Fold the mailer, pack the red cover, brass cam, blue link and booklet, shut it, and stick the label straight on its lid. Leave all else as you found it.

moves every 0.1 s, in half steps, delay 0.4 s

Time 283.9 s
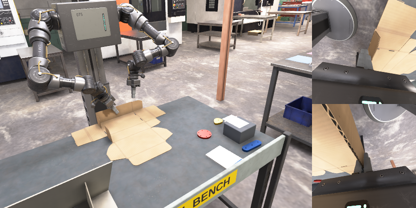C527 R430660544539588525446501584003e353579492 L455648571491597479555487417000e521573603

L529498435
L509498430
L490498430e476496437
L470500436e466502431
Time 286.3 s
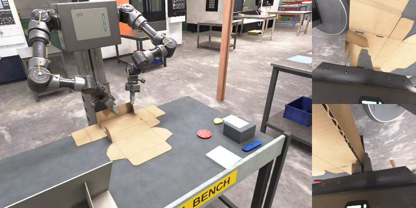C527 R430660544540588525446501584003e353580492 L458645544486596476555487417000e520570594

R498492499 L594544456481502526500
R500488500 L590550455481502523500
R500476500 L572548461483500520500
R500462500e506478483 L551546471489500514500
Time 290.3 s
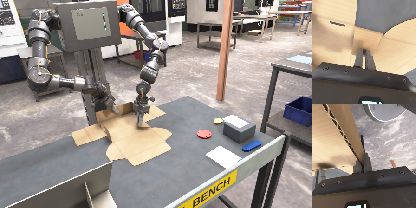C527 R430660544540588525447501585003e352580492 L468660508482597484554496416016e503568571

L529486518509500489530e503476488
L531496522510500488500e504472486
L529498521510502488500e501472484
L524512518508502491500e496488488
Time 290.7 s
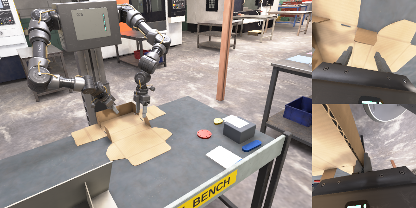C527 R430660544540588525447501584003e352580492 L471647511487599489554498416066e507560569

L516528512507500493500
L509550508
L502564504
L500570504
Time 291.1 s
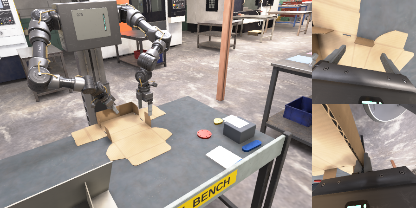C527 R430660544540588525446501584003e352580492 L478645515497600497554499416103e508555567

L498562503
L495544508
L491522511
L491500514
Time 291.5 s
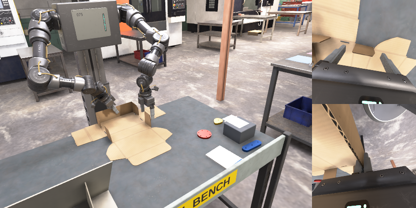C527 R430660544540588525446501584003e353580492 L480654517500600501554501416103e504559566

L491484514
L493476515
L495476516
L492478516
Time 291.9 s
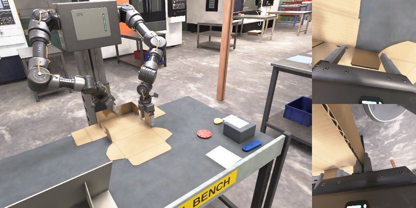C527 R430660544540588525446501584003e353580492 L479664519500600500554500416103e500564567

L492480516
L492482516
R503500495500504500500 L490482515
L489480517
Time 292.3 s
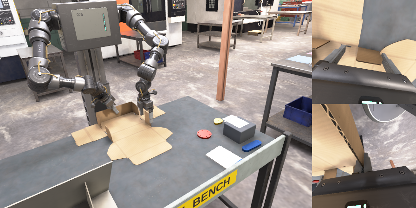C527 R430660544539588526445500584003e353580492 L478660521500600500554499416104e504563569

L487482520
L485482524e512482500
L481482526503500502489e512474496
L479484529e509480496
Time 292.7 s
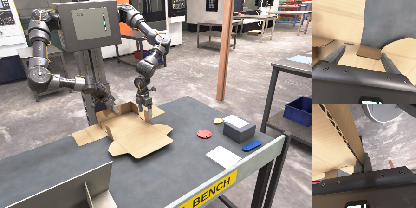C527 R430660545538588527444499583003e353580492 L477655524501600499554499416105e507562570

L479486529505500503479e508482495
L481492530507500504500e505486496
L481498530508500505500e502490497
L482502529508502505500e500492496
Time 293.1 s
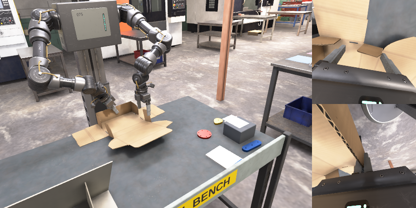C527 R429660545538588527444499583003e353579492 L475651528501600499554499416105e510558571

L482504529508502505500e499496497
L481508530508500505500e498502499
L480512532508500505500
L480516532
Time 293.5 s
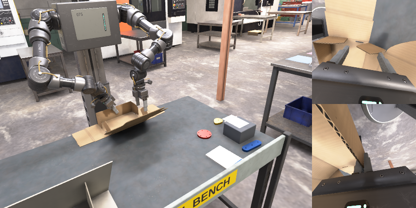C527 R429660545538588527444499583003e353579492 L471647532500600500554499416085e512554570

L482518529
L486520526
L487520525
L489518521
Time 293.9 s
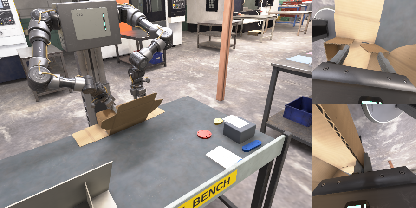C527 R429660545538588527444499583003e353579492 L468646536499600501554502416084e512553570

L489514517502500501500
L494512510498500499500
L496512507496500500500
hold
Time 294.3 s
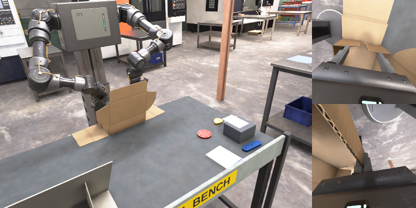C527 R430660545539588527444499583003e353580492 L464648542499600502554503416084e512555571

R501500498 L501508503500500500500
hold
hold
R504500500500508500500 L502508501502504501500
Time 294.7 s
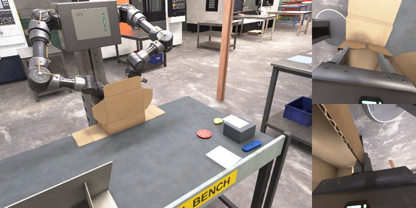C527 R430660544539588526445500583003e353580492 L463649544500600500553500415084e512557572

R506500502500512500527e501502503 L504508498502508501500
hold
R504500498500506500500
R501500498
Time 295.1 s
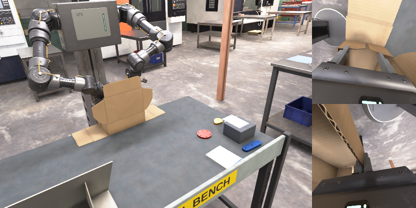C527 R430660544539588526445500583003e353580492 L463649544500600499554499416083e512557572

hold
hold
R498494499
R483462489
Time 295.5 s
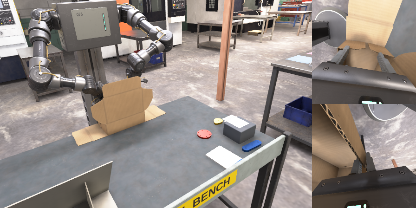C527 R431660545540588524449500586021e353580492 L463649544500600500551500414084e512557572

R466428479500500500470
R457418475501504498500
R453428473504514498500
R444456476509534494500e410484486
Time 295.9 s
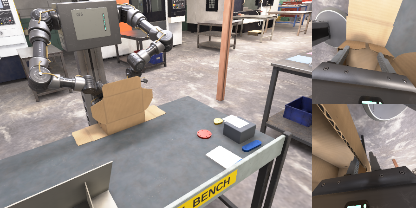C527 R431660545540588524450500586030e353580492 L463649544500600500551500414084e512557572

R437484477511554490500
R428502478513566487500
R427506477514570485500
R423508475514572485500
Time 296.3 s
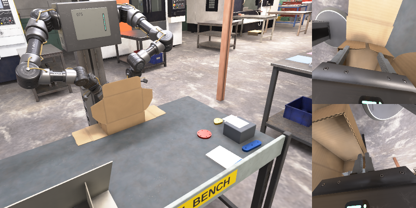C527 R422644540543588522454500589002e344572485 L463649544500600500551500414084e512557572

R423508472514572485500
R419510470514574485500e381512598 L501508498500500500500
R420512469511572486500e406510592
R421522464506564483500
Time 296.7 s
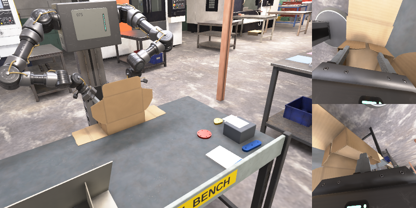C527 R407643536557582508496493600000e314576492 L463649544500600500551500414084e512557572

R423534461498554480500
R430550458486538477500
R435566454473524476500
R441578451464512475500
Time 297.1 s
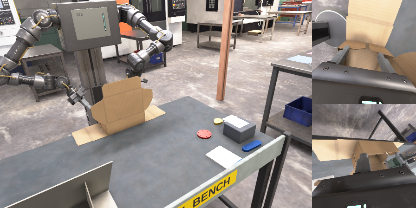C527 R391644530563576485545480587000e289579511 L463649544500600500550500414084e512557572

R449584454459504474500
R468582461463502476500
R490572468471500482500
R511550467481500488500e554550527
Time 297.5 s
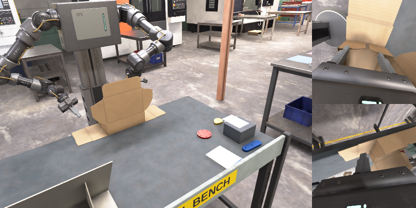C527 R376654521567563461564477573000e280581525 L463649544500600500550500414084e512557572

R526526462
R532508461496502500500
R527494465
R516494482
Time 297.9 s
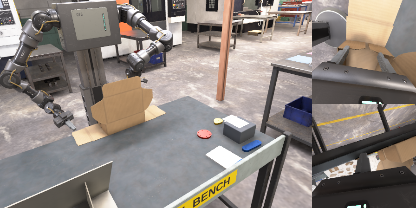C527 R369671513575539447562485577000e286592537 L463649544500600500550500414084e512557572

R505498492502500501500
R501500498
hold
R500496500
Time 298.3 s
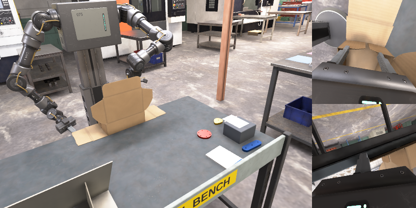C527 R374674506576535445562487577000e293596536 L463649544500600500550500414084e512557572

R501470498507498504500
R503442495515496507500
R509428494523496512500
R517428496531496518500e460424425
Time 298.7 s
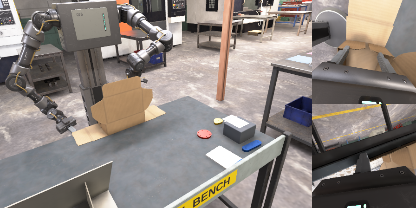C527 R375673504575535445562487577000e293595535 L463649544500600500550500414084e512557572

R523430505537494521500e473424424
R529432511539496520515
R538432519539496520500
R548436525539496520525
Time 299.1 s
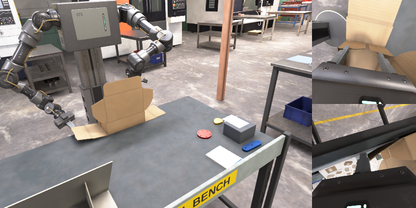C527 R376663504574545450562483577000e285586526 L463649544500600500550500414084e512557572

R557446534541496521500
R562458537539496520512
R564468538537496521500
R557480536535498520508e616486415
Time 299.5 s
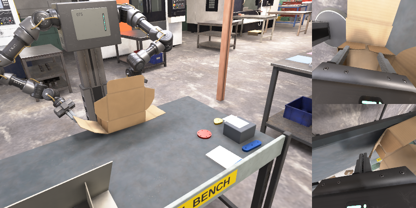C527 R381648506567567467564472572008e281572512 L463649544500600500551500414084e512557572

R548488528527498517500e607488432
R541494521519500512507e587496456
R538502519514500509500e571506474
R534512517510500506506e563510486
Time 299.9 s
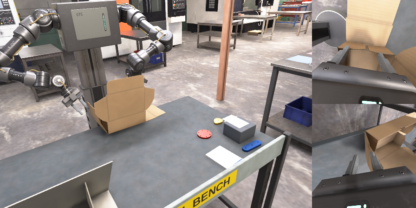C527 R392639513558580487566463565034e294567496 L463649544500600500551500414084e512557572

R535522515508500505500e554516494
R535530515508500505508e548520499
R530536512510500506500e540522504
R525540509510502506505e533522507
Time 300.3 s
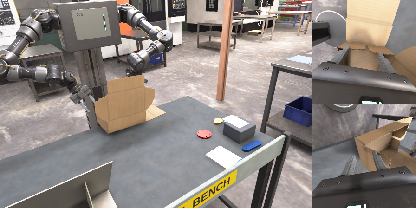C527 R402637519549587502570459559049e312566486 L463649544500600500550500414084e512557572

R519542507507502507500 L502508501
R513542506507502511500
R505542503506502520500
R500538500503502528490
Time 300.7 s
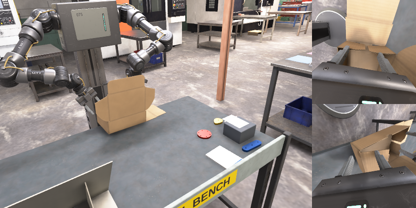C527 R407642522545589507571459557062e321570486 L463649544500600500550500414084e512557572

R497532498504502535500
R493528496503500537479
R490526494503500537500
R490528494504498535490
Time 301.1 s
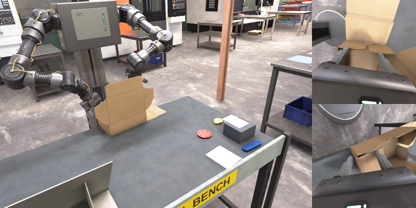C527 R410651523539591513575461554067e330573486 L463649544500600500551500414084e512557572

R488526490504498531487
R488528490505498527500
R485530490504498524500
R486526491504498519466
